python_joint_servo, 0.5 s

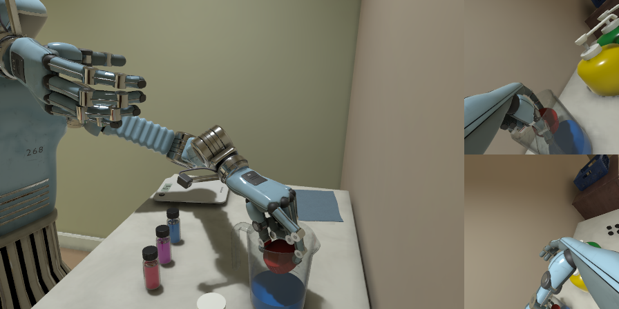R joints 112 71 -58 143 -133 93 3, 528 -35 1176, 56 82 -10, 80 -57 -20, 108, tips 16 23 126, 25 155 127, 7 155 127, -11 156 122, -28 156 103. L joints 54 47 -27 102 -147 60 -150, 706 123 863, 21 -1 -98, -93 31 -21, 32, tips 16 -50 128, 17 -128 128, 6 -69 74, -9 -63 62, -21 -62 54. Torso joints 252. Camera 897 -382 1224, -47 82 -32, 87 50 0
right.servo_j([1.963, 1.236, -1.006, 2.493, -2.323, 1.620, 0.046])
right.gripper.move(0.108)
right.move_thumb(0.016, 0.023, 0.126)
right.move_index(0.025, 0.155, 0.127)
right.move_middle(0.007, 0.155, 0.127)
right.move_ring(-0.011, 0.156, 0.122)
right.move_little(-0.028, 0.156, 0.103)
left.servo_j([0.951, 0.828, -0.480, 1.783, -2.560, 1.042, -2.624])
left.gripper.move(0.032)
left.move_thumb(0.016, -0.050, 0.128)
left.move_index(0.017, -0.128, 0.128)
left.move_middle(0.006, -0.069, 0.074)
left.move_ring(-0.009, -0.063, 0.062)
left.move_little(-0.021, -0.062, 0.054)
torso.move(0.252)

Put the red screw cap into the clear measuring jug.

left.servo_j([0.947, 0.828, -0.481, 1.783, -2.563, 1.039, -2.623])
left.move_thumb(0.016, -0.049, 0.128)
left.move_index(0.017, -0.129, 0.128)
left.move_middle(0.006, -0.068, 0.074)
left.move_ring(-0.010, -0.063, 0.063)
left.move_little(-0.021, -0.063, 0.054)
